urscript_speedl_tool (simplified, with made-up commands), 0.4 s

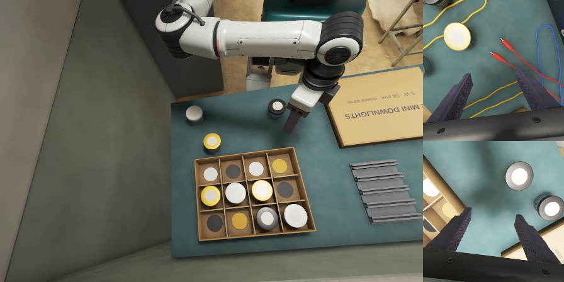R 170 514 264, 0 100 -1, 63 1 78, 80. L 799 506 251, 0 100 0, -30 0 -95, 80. Base. Camera 1425, -13 92 37, 99 14 0

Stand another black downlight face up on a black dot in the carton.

right: speedl(in_tool([0.032, 0.187, 0.014, 0.00, 0.01, 0.29]), a=5)
right: rq_move(96)
left: speedl(in_tool([0.227, -0.137, 0.021, 0.00, 0.00, 0.06]), a=5)
left: rq_move(96)
set_base([0.000, 0.000, 0.000])
